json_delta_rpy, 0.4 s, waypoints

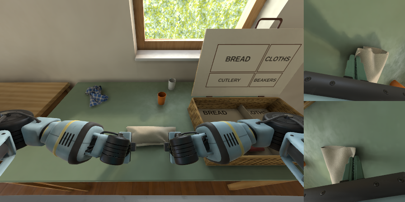R 387 -95 23, 40 -1 -92, -92 -1 -40, 2. L 387 112 23, 41 1 -91, 91 1 41, 2. Base. Head 0 45. Camera 188 0 530, 71 0 -70, 0 -100 0

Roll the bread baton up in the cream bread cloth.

{"right": {"grip": 0.14}, "left": {"position": {"x": 0.1, "y": 0.0, "z": 0.0}, "rotation": {"roll": 0.0, "pitch": -0.8, "yaw": 0.0}, "grip": 0.15}, "base": {"forward": 0.0, "left": -0.1, "turn_left": 0.0}, "head": {"pan": 0.0, "tilt": 0.1}}
